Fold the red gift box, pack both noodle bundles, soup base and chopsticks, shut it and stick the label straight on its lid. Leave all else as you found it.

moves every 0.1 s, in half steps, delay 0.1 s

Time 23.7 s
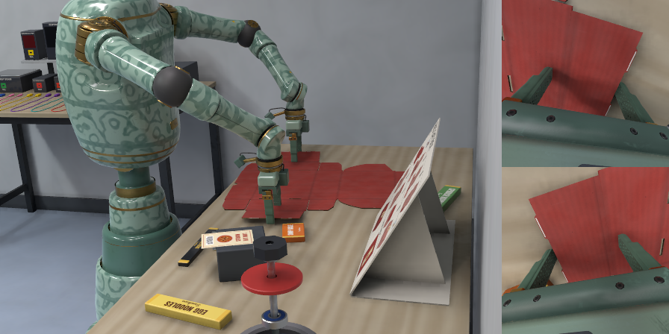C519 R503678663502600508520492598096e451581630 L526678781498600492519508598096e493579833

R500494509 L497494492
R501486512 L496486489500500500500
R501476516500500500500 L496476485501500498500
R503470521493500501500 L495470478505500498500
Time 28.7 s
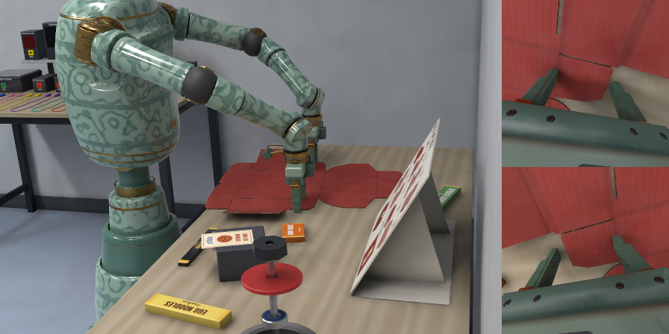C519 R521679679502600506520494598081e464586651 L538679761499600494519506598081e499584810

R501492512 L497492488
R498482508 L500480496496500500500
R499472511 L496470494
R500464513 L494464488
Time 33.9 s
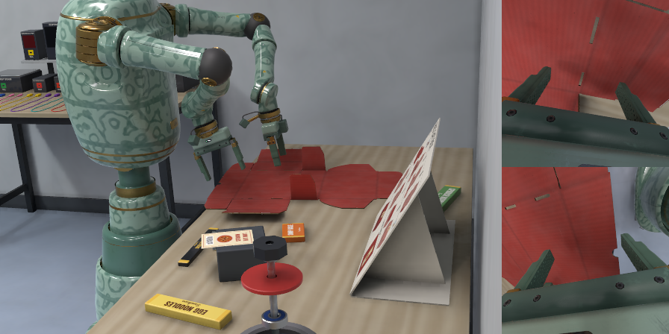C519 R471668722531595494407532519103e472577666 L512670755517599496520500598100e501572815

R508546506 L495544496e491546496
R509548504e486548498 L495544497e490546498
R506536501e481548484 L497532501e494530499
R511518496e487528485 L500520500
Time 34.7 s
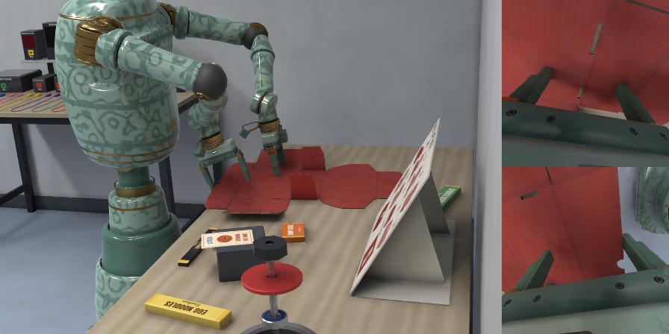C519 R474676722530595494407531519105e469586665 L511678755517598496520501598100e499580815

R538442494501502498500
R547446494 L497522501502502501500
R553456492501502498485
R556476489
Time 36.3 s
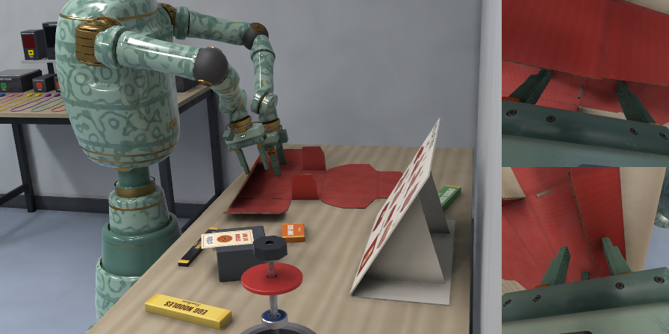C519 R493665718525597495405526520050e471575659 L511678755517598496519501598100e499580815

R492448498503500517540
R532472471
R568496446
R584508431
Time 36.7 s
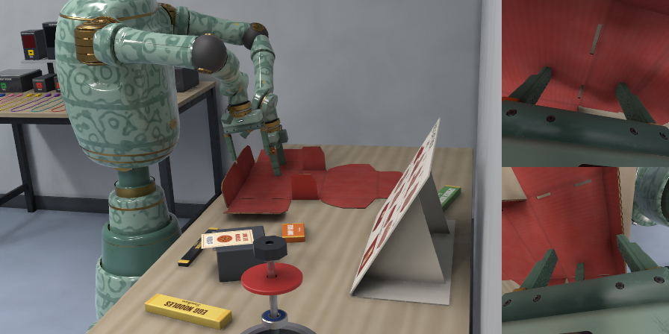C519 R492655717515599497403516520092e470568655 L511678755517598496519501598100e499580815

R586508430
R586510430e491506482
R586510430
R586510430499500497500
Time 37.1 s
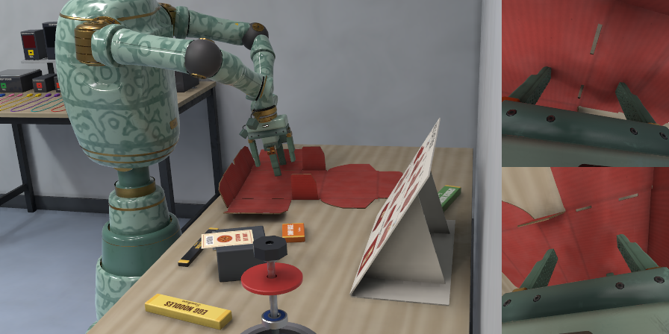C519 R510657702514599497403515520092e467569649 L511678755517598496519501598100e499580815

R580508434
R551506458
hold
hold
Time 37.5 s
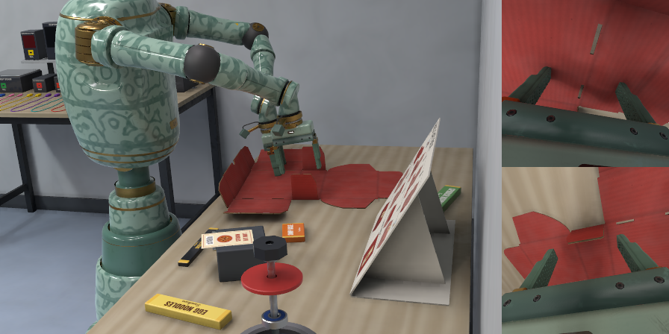C519 R525659689515599497403515520092e467573649 L511678755517598496519501598100e499580815

hold
hold
hold
R504502500
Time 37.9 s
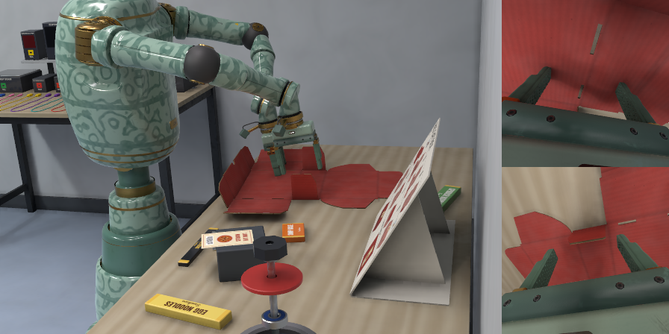C519 R525659690515599496403516520092e467573649 L511678755517598496519501598100e499580815

hold
hold
hold
R503534499 L499520502500502496500
R503566499 L500518500500500491500
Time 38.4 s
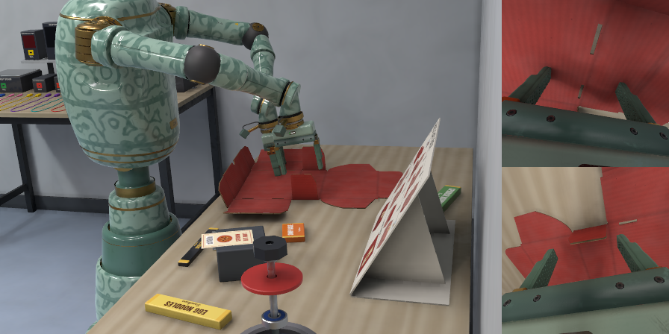C519 R525659690516599496403516520092e467573649 L511678755517598496519501598100e499580815

R501582498500498500500 L500518500499500488500
R501572498 L500518500499500488500
R491526500
R481478502e499474479
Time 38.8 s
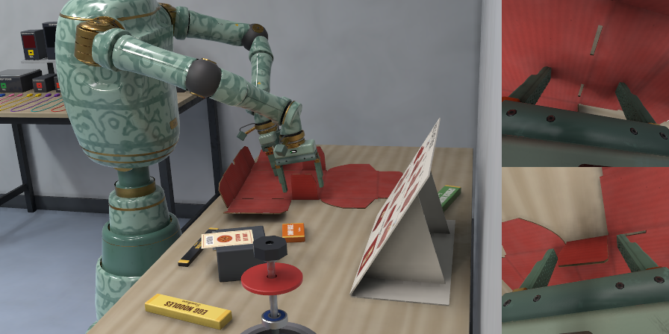C519 R525673689515599497403516519092e466583653 L511678755525597495519501598100e499581816

R473458505
R466460506
R461464508
R456470508
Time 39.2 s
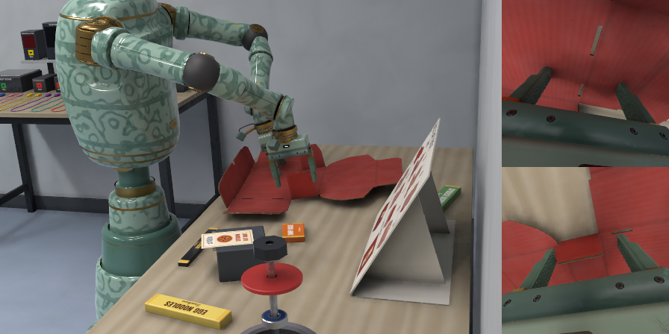C519 R520667690516599497403517519092e466577648 L511678755525597494519501598100e499581816

R451476510
R443486513
R439500513
R437510512
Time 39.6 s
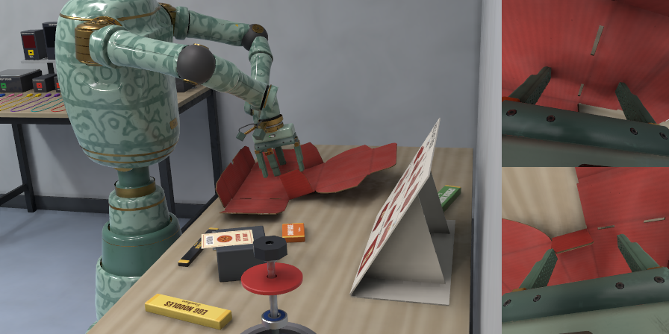C519 R511660692518598496404519519093e463571642 L511678754525597494520501598100e499581816

R439520511
R444528511
R462528506
hold
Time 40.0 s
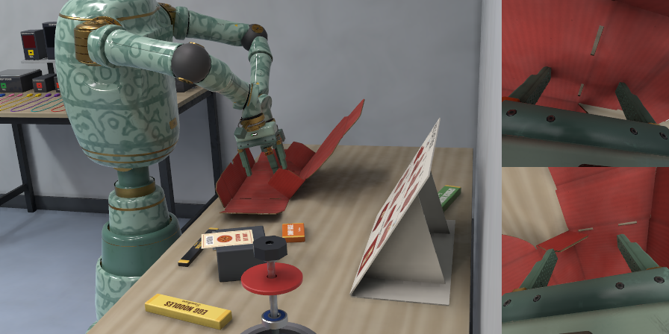C519 R500659694520598496404521519092e461570639 L511678754526596494520501598100e499581816

hold
hold
R485518499502502510500
R474516503502504510500
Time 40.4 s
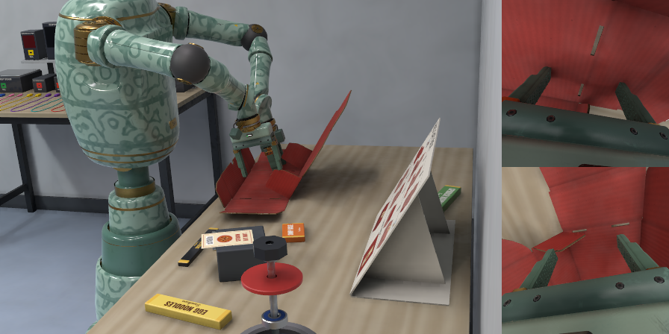C519 R498660695520598496404520519092e461571639 L511678754526596494520501598100e498581816

R469520505502504510500
R468524507
R471528506
R475530506 L501518503
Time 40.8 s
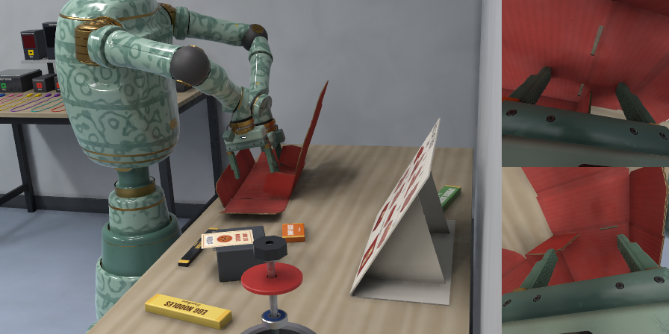C519 R492662696518598496404518521092e461572638 L511678754526596494520501598100e499581816

R486524502 L501510503
R496516500 L501504503501498503460
L499504502504500511460
L498504499505502518460
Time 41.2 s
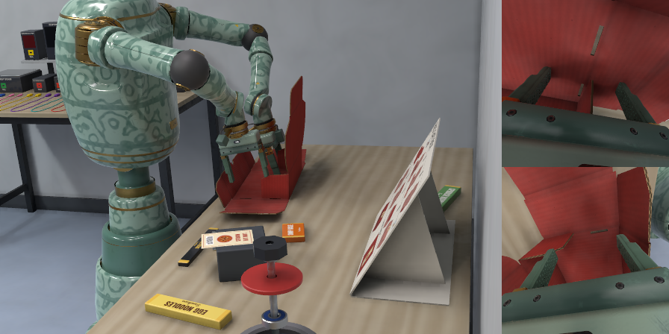C519 R488664697517598496404518521091e460574639 L511678754525597494520501598096e499581816

L500508500503502512460
L502512501500502504463
L501514503
hold
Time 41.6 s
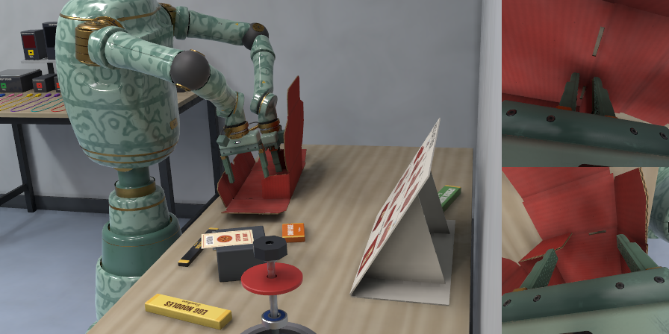C519 R488665697517598496404517521092e460574639 L511678754517598495522501598020e499580814

hold
L501516503502500501480
hold
R503508499 L499516502
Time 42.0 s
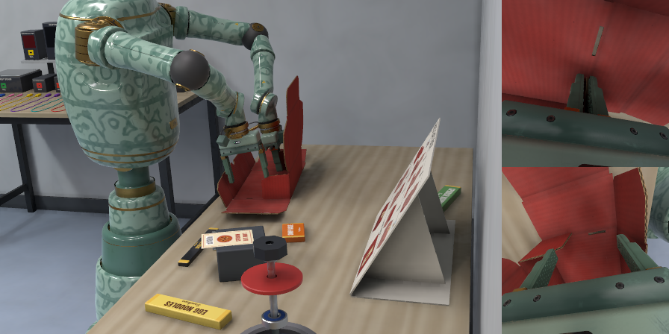C519 R488665697517599496404517521092e460574639 L511678754517598496521500598003e499580814

hold
hold
hold
R499470497502512501500e501474494
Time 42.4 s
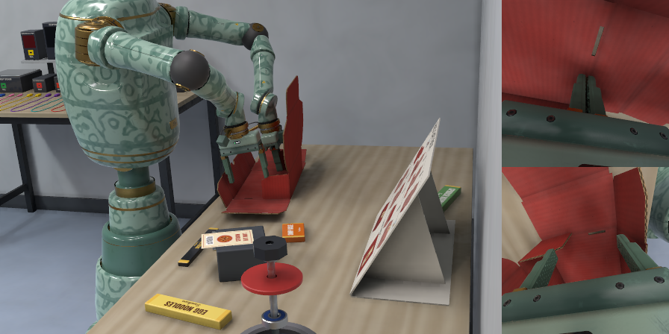C519 R488665697517599496404517521092e460574639 L511678754517598496520500598003e499580814

R493438497504526500460e498452486
R479438497509546500460
R466464497512562499460
R459484494512572497460
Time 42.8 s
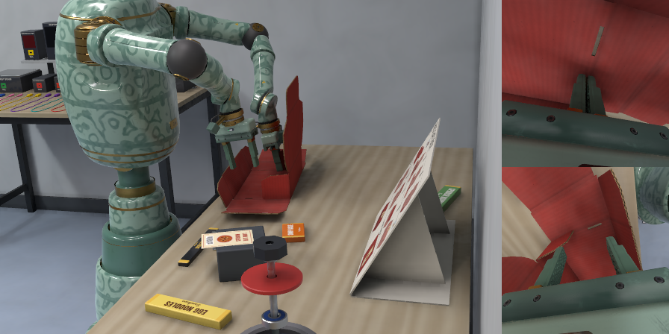C519 R485654696517599497412517545052e459567636 L511678754517598496520500598003e499580814

R455494492512574497460
R452500493512574497477
R452502493513574495500
R452504493513574495500
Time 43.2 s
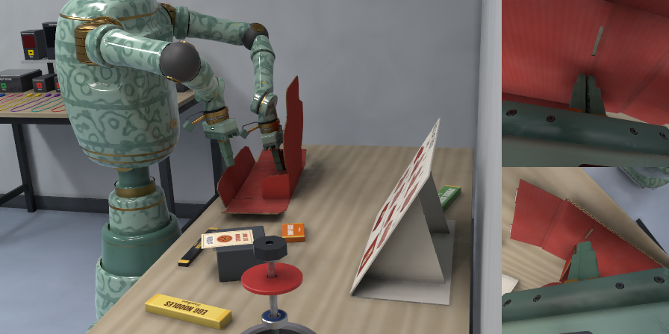C519 R475653695518598496449513585000e456568632 L511678754517598496520500598003e499580814

R452508493513574495500
R459520494513574495500
R467534495513570495500
R479560497511552496500
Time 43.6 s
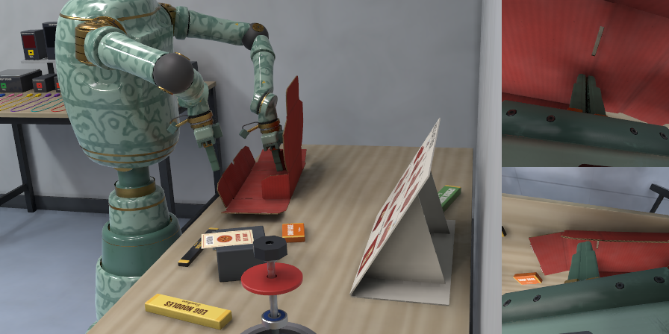C519 R465656694520598495501505600000e452574629 L511678754517598496520500598002e499580814

R490584498507532499500
R503584495
R512568488e489532504
R531544477501500498500e492508498
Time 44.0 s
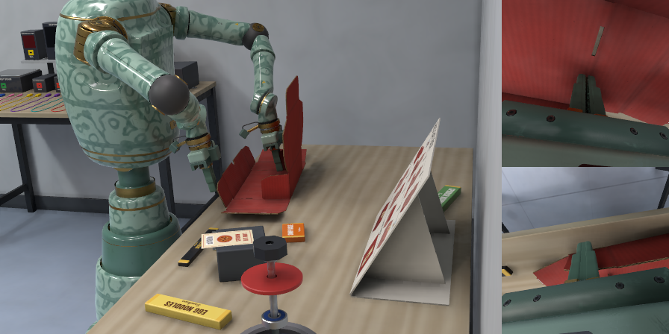C519 R463672693520598495521500598000e448586630 L511678754517598496520500598002e499580814

R549526472e496492494
R561510478
R569502491
R569498508
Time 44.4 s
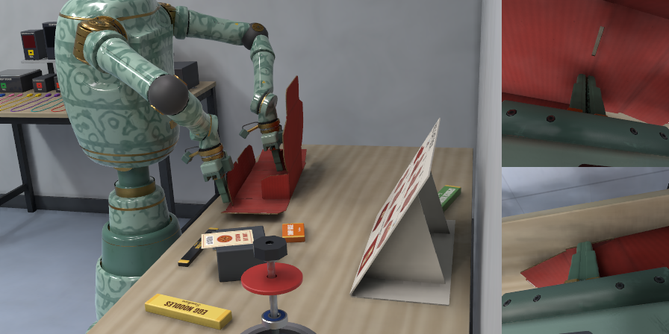C519 R473677688521598495521500598000e448586629 L511678754517598496520500598002e499580814

R563498526501500503500
R553498543503500512500
R539500554505500522500
R521500563507500528500
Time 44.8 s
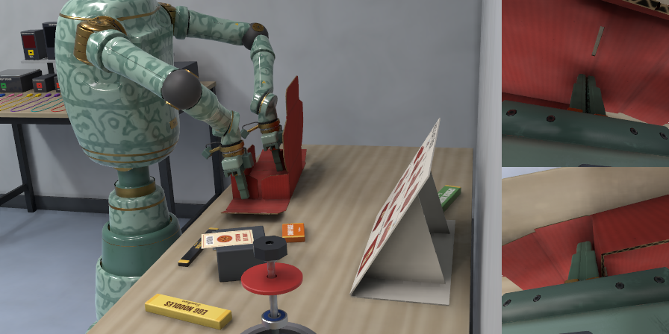C519 R485677694515599496521500598000e455585636 L511678754517598496520500598002e499580814

R505500569506500525500
R486500566504500515500
R473500558e521504539
R479500534
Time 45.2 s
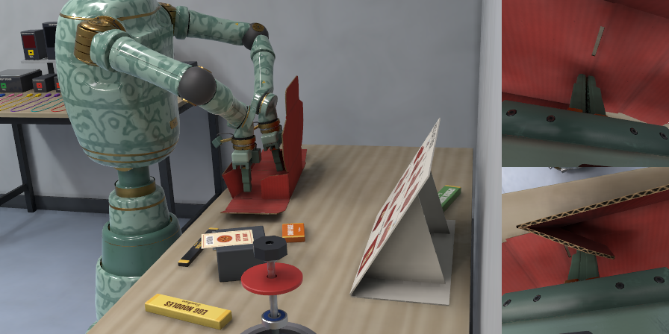C519 R485677708501600500521500598000e462585648 L511678754517598496520500598002e499580814

R495498506
R512486466499500497500
R518474429497500492500
R500470411495500478500
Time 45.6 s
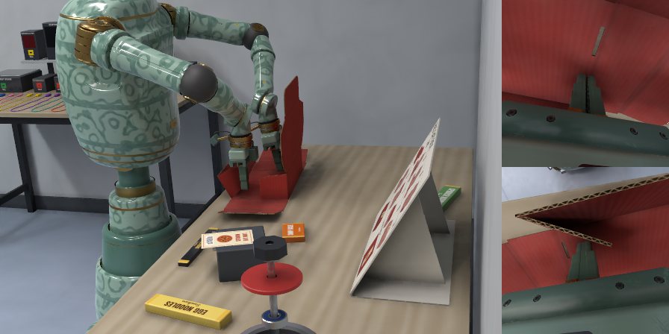C519 R485675706503600499521500598000e463584648 L511678754517598496521501598002e499580814

R484470413496500467500
R500472420506498487500
R531474426517498515500
R543480432523498522500
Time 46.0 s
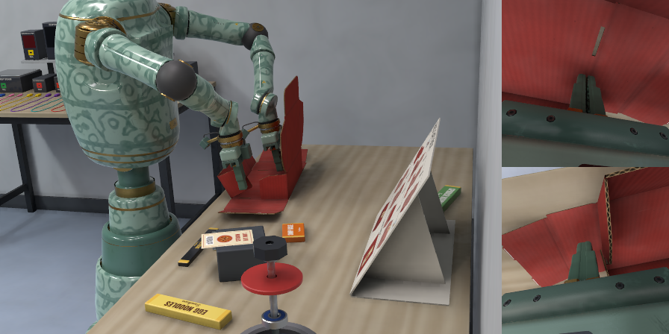C519 R485668688514599501520496598000e453578631 L511678754517598496521500598002e499580814

R538482438525500516514
R525488443523500507500
R516492448521498499531
R507496457517498497500
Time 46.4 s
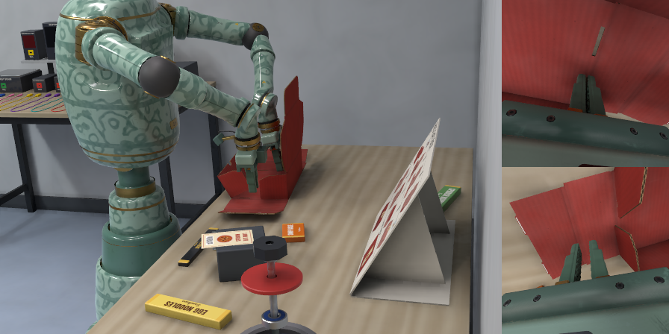C519 R491665675505598518521481596028e445574623 L511678754517598496521500598002e499580814

R500498462514500498529
R498500468512500497500
R496502471511500496528
R499500484
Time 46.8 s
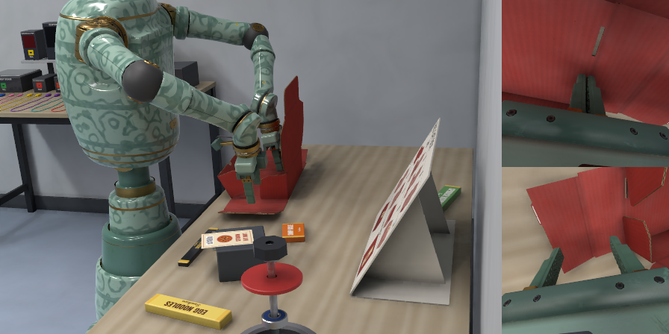C519 R491665667507596529520471593086e436575617 L511678754517598496521500598002e499580814

R501500494
hold
hold
hold
R489522499500502500500
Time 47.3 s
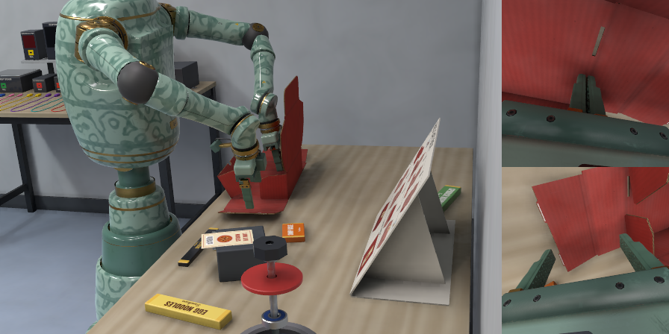C519 R491665666507595530520469593100e434575616 L511678754517598496521500598002e499580814

R481542498500504500500
R488542503e504514506
R499528511
R507514517
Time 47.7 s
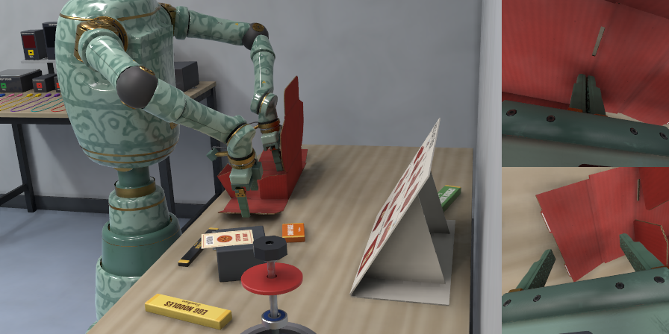C519 R488671666508595530521469593100e434578616 L511678754517598496521500598002e499580814

R506502520502500501500
R508478521507500499500
R508460526514500498500
R509468537515500496500
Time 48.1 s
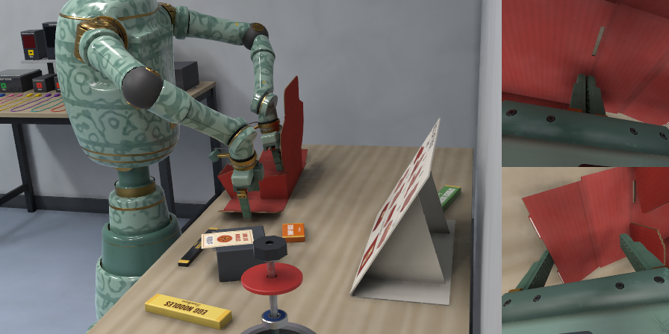C519 R489671669508594532522467592100e435578618 L511678754517598496521500598002e499580814

R513488548511500496500
R514506553507500499500
R514510553502500501500
R512490550492500503500
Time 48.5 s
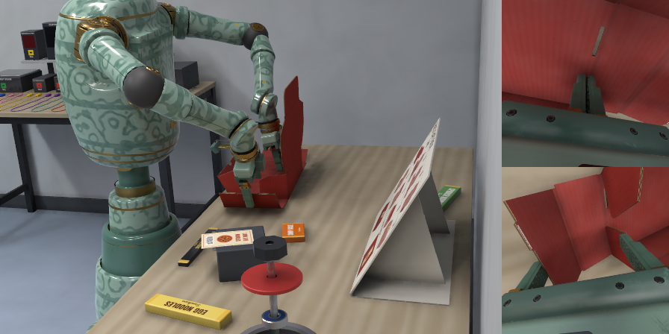C519 R491667678510592539521460589100e437579619 L511678754517598496521500598002e499580814

R511464547485500504500
R512454545480500504500
R513456553478500505500
R516468561475500506500e573462561
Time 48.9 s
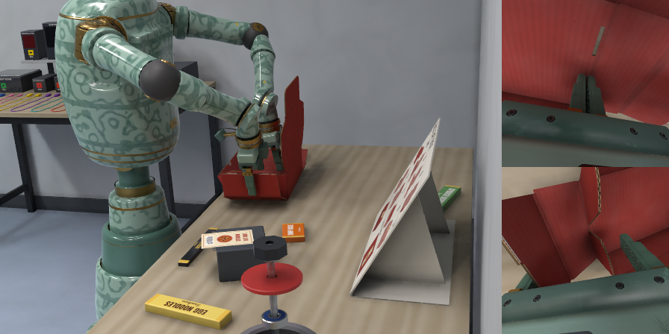C519 R493662688508595530522469593100e446575624 L511678754517599496521500598002e499580814

R516478565474500508500
R515486567477500507500
R512492563480496504500
R490496544485474499500
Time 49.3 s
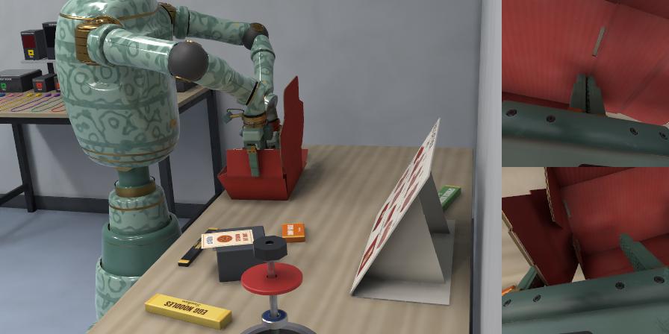C519 R496657701503599512523488597100e462568639 L511678754517598496521500598002e499580814

R466498521491450496503
R452498508494438495500
R451500505494436495503
R451500501493436497500
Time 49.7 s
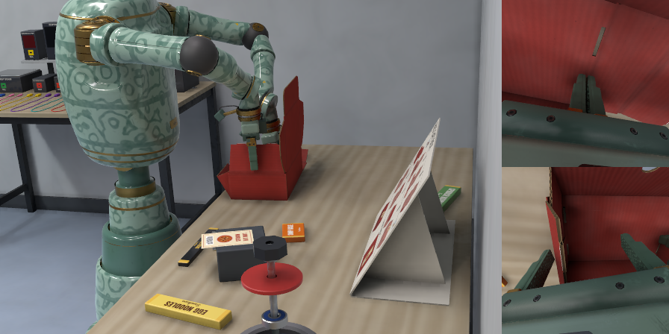C519 R491656707503600504492496600103e465567645 L511678754517598496521500598002e499580814

R451500497493436497503
R453502491493432497500
R458504487492430494500
R463504480490428493500
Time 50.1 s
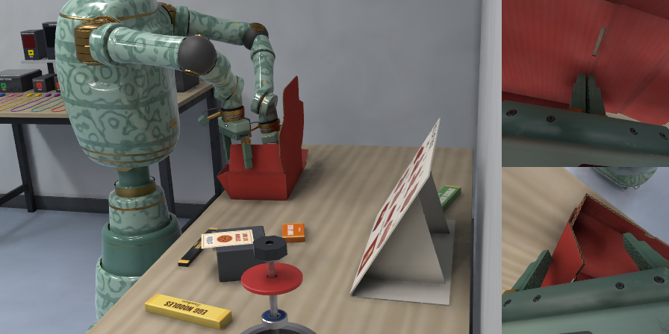C519 R480656707505600501446502584109e464567643 L511678754517598496521500598002e499580814

R469506476487430490500
R479514479482444474500
R492522485481462460500
R515518492486480464500
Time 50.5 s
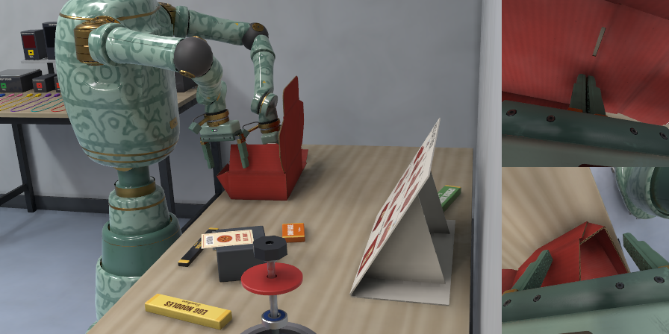C519 R473657702517598495414517548109e463567641 L511678754517598496521500598002e499580814

R532512493491494476500
R544506492497498488500
R548502492500498496496
R547502500496490500500
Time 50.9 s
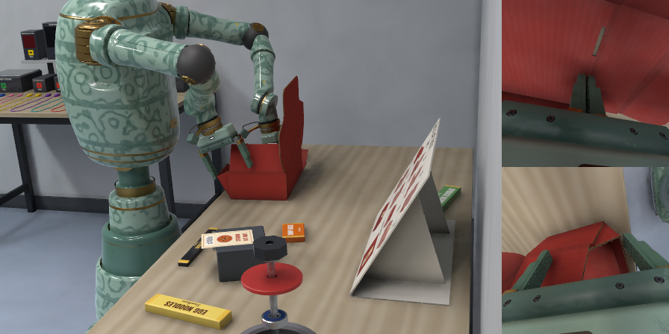C519 R478660700537593491415537538109e464571643 L511678754517598496521500598002e499580814

R541506513492480503500
R528512529493478506500e522494537
R520518538496482509497
R514530536501488525500
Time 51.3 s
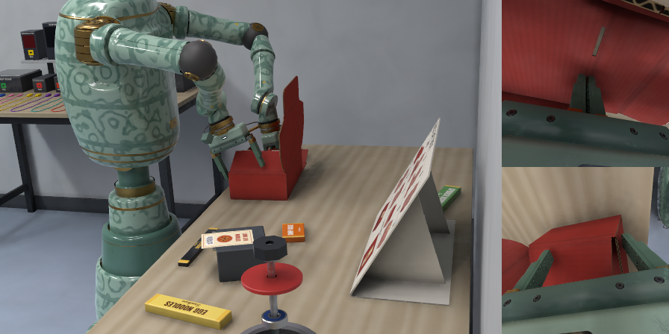C519 R486661702536593491411537527105e466569646 L511678754517598496521500598002e499580814

R508538521509494542494
R501540498513498548500
R497540479512496544500
R495528464505468522500
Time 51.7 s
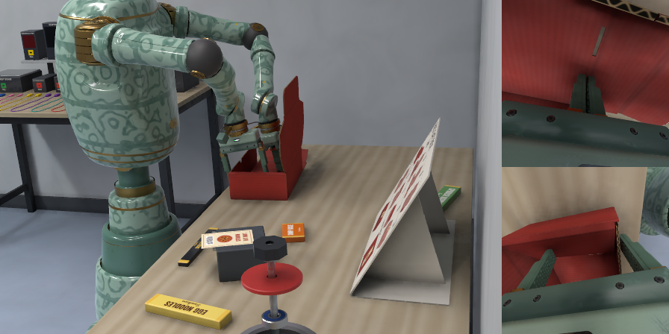C519 R487667706512599496403513522097e468570651 L511678754517598496521500598002e499580814

R491518458497438501507
R492510456494422490500
R499508455492418489506e474512461
R510508456486420487500e476514466
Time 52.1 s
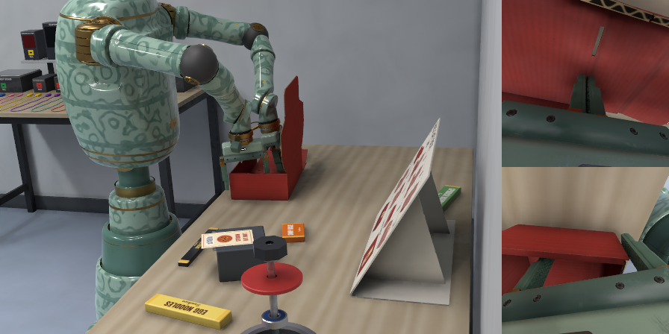C519 R486671699506600499401506484104e465572644 L511678754517598496521501598002e499580814

R518508458484422483500e481510475
R525506461481424480500e480514477
R532504466476426480500e486510482
R536500471472426480500e486514487
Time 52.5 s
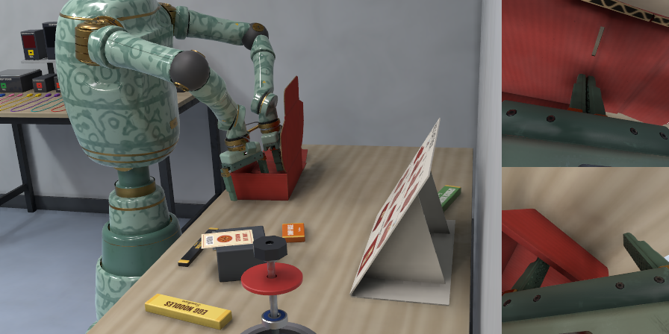C519 R489672691519598496429511431110e459575638 L511678754517598496521500598002e499580814

R537498478472430480500e489512490
R528500493478450485500e501506503
R521504508486470491480e510506516
R514506522493488497500
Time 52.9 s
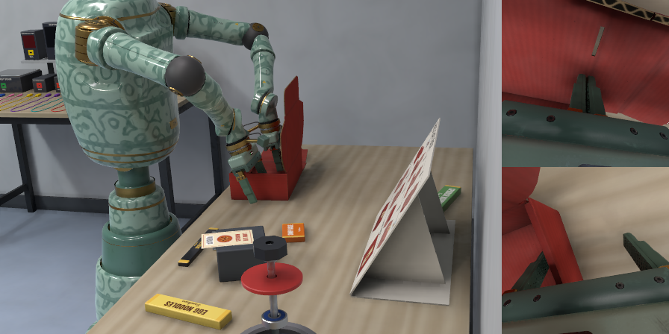C519 R496672687535593492471503404110e458577636 L511678754517598496521500598002e499580814

R509508527496498498465
R507512528
R505516518499502502469
R504510515
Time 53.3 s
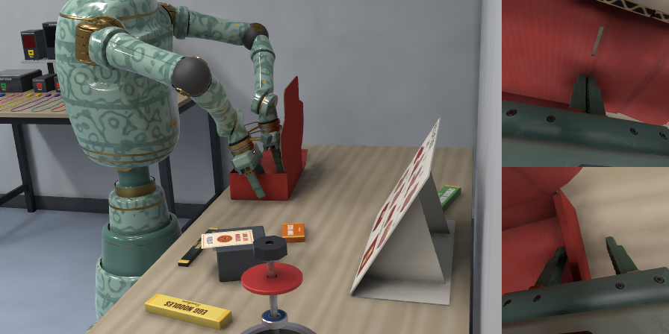C519 R498674692537592491477500403061e461579641 L511678754517598496521501598002e499580814

R500508496497502501486
R499504493497500501500
R498502490496500503490
R500500491
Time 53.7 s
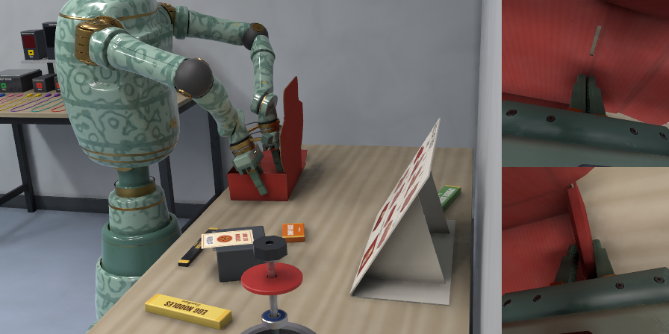C519 R499674695538592493478502403023e462580643 L511678754517598495522501598002e499580814

R500500496497502501491
R500498496
R500498500
hold
